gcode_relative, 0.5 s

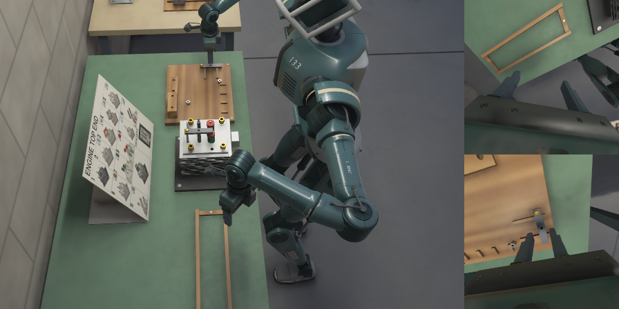R 357 -420 59, 0 0 -100, -1 -100 0, 32. L 300 395 212, 0 -1 -100, -66 -75 1, 82. Base. Camera 367 1119 1382, -4 -62 -79, -100 6 1

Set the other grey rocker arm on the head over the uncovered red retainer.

T1 G91 G1 X0.2 Y0.6 Z-33.2 A0.0 B-0.5 C0.5 S32.2
